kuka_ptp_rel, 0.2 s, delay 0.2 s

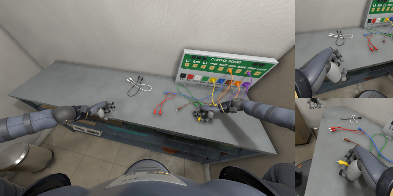R joints 62 74 -99 83 148 -53 -60, 404 -344 -1, -40 41 -82, 72 70 0, 1, tips 18 34 106, 18 56 108, 7 44 66, -10 40 59, -21 40 53. L joints 73 79 -104 128 52 -20 68, 411 182 90, -10 -57 -82, -98 18 0, 13, tips 17 -27 107, 17 -67 107, 7 -44 74, -10 -40 66, -22 -39 60. Torso joints 751. Base. Head -2 52. Camera 125 -3 595, 62 -2 -79, -3 -100 0

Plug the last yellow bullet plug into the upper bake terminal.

R: PTP_REL {A1 1.23, A2 0.43, A3 0.61, A4 -0.09, A5 -0.81, A6 -1.46, A7 1.51}
R: GRIP(0.6)
R: SET_thumb({thumb_x -1.4, thumb_y -5.5, thumb_z 6.0})
R: SET_index({index_x -1.4, index_y 4.4, index_z 6.2})
R: SET_middle({middle_x 0.0, middle_y -0.2, middle_z -2.2})
R: SET_ring({ring_x -0.5, ring_y 1.3, ring_z -2.2})
R: SET_little({little_x -0.1, little_y 0.5, little_z -1.0})
L: GRIP(13.4)
